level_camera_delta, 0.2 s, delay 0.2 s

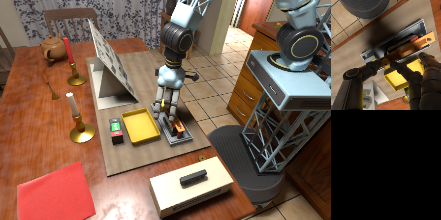R 51 538 631, -1 100 0, -20 0 -98, 20, tips 0 -23 176, 30 95 176, 0 21 178, -30 95 176. Camera 648, 5 68 73, 100 -7 0

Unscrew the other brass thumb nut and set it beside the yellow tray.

R500493501500500500485t500513495i500500500m500480492r500500500
